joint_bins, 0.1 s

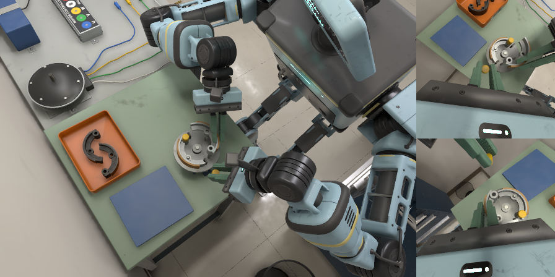R joints 104 28 -54 126 -109 83 27, 453 1 129, 32 60 -74, 89 -47 0, 8. L joints 108 37 -51 113 -95 84 8, 521 79 151, 28 -56 -78, -89 -46 0, 17. Torso joints 320. Base. Camera 727 205 830, -32 -28 -90, -80 60 10

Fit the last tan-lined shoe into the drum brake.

125 129 128 129 127 126 128 0 128 128 128 128 128 128 128 0 128 128 128 128
